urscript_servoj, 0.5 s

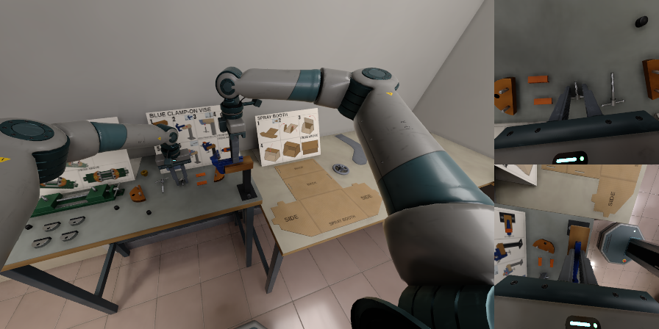R joints 104 29 -96 95 102 -90 155, 624 -129 1105, 0 0 -100, -100 0 0, 12. L joints 98 10 -126 61 -67 63 -131, 764 104 914, 6 1 -100, -9 100 0, 28. Torso joints 749. Base. Camera 138 -26 1484, 73 -23 -64, -30 -96 0
servoj([1.8220, 0.5132, -1.6706, 1.6647, 1.7850, -1.5711, 2.7118]) # right
rq_move(230) # right
servoj([1.7156, 0.1769, -2.2070, 1.0641, -1.1647, 1.0908, -2.2896]) # left
rq_move(198) # left
set_torso([0.749])
set_base([0.000, 0.000, 0.0000])

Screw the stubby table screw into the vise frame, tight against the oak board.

servoj([1.8176, 0.5124, -1.6737, 1.6648, 1.7827, -1.5691, 2.7114]) # right
rq_move(254) # right
servoj([1.7127, 0.1760, -2.2067, 1.0607, -1.1655, 1.0909, -2.2911]) # left
rq_move(254) # left
set_base([0.000, 0.000, -0.0001])
